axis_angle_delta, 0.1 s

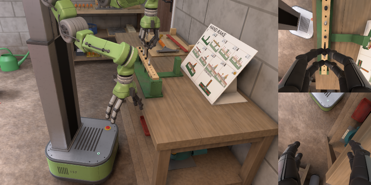R 368 -397 834, 0 0 -100, 67 74 0, 126, tips 18 -74 147, 18 74 147, -18 74 147, -18 -74 147. L 425 -49 1000, 0 1 -100, 95 33 0, 2, tips 19 8 147, 18 -10 147, -18 -6 146, -18 6 146. Base. Camera 495 -1123 1399, -8 84 -54, 99 12 4

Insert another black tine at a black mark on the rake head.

right position: 0.0 0.0 0.0
left position: 0.0 0.0 -0.4; rotation: -0.92 -0.39 0.05 0.3; gripper: 0.0; thumb: 0.0 -0.6 -0.3; index: 0.0 0.9 -0.4; middle: 0.0 0.6 -0.3; ring: 0.0 -0.6 -0.3
base: 0.0 0.0 0.0
